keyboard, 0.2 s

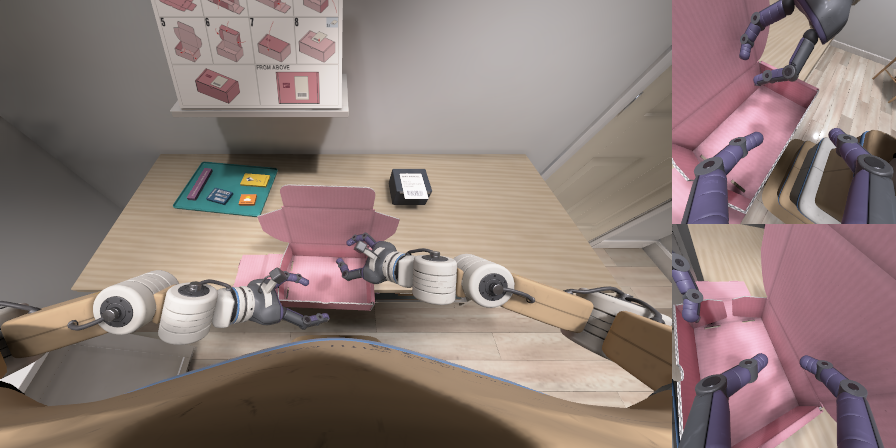R 25 505 252, -57 64 52, 47 -25 84, 36, tips 0 -27 146, 0 26 147. L -59 505 149, 67 68 31, 51 -11 -85, 76, tips 0 61 147, 0 -32 146. Base. Head 0 56. Camera 1472, 0 83 56, 100 0 0

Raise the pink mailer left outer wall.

R> a20 f23 s2 k1 q6 l6 L> a45 f1 w6 i1 q4 l3 x9 thumb 0 -9 0
